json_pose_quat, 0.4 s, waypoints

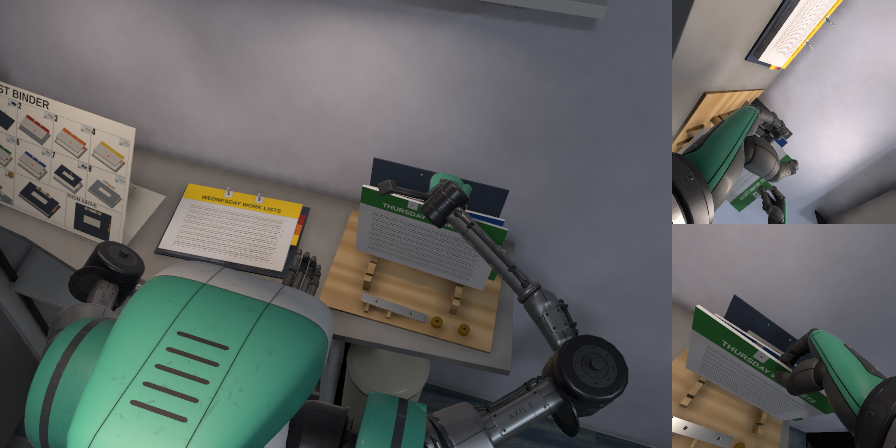R 581 -206 1125, 17 0 -99, 98 -6 17, 0, tips 15 39 123, 20 53 125, 7 53 124, -10 40 59, -21 39 54. L 461 38 1028, 70 -13 71, -72 -6 70, 42, tips 15 -18 125, 21 -75 125, 4 -75 125, -13 -76 122, -27 -78 109. Base. Camera -248 -171 2050, 62 12 -77, 25 -97 5
{"right": {"position": [0.581, -0.206, 1.125], "rotation": [0.057, 0.725, 0.684, 0.060], "gripper": 0.000, "thumb": [0.015, 0.039, 0.123], "index": [0.020, 0.053, 0.125], "middle": [0.007, 0.053, 0.124], "ring": [-0.010, 0.040, 0.059], "little": [-0.021, 0.039, 0.054]}, "left": {"position": [0.461, 0.038, 1.028], "rotation": [0.652, 0.317, 0.216, 0.654], "gripper": 0.042, "thumb": [0.015, -0.018, 0.125], "index": [0.021, -0.075, 0.125], "middle": [0.004, -0.075, 0.125], "ring": [-0.013, -0.076, 0.122], "little": [-0.027, -0.078, 0.109]}, "base": [0.000, 0.000, 0.000]}

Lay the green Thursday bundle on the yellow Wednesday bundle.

{"right": {"position": [0.573, -0.177, 1.215], "rotation": [0.083, 0.719, 0.685, 0.081], "thumb": [0.019, 0.074, 0.105], "index": [0.020, 0.036, 0.117], "middle": [0.005, 0.037, 0.115], "ring": [-0.010, 0.041, 0.057], "little": [-0.021, 0.040, 0.052]}, "left": {"position": [0.458, -0.051, 1.058], "rotation": [0.687, 0.145, 0.050, 0.710]}}
